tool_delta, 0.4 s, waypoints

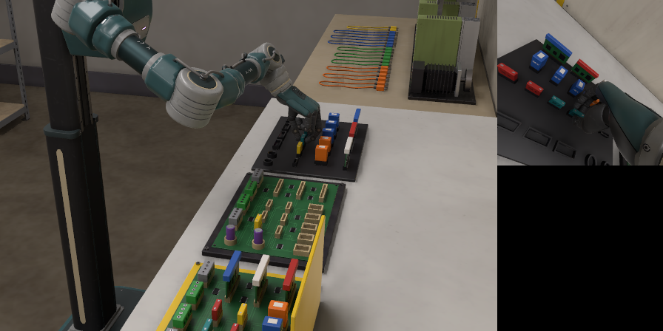R 140 658 1517, 0 100 0, 97 0 -26, 11, tips 15 34 125, 24 61 125, 6 59 125, -10 40 66, -22 39 60. Base. Camera 697, 0 44 90, 100 0 0

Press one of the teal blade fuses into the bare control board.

R500500496500500500489t500502499i500493500m500498499r500500499l501500499 B500500500
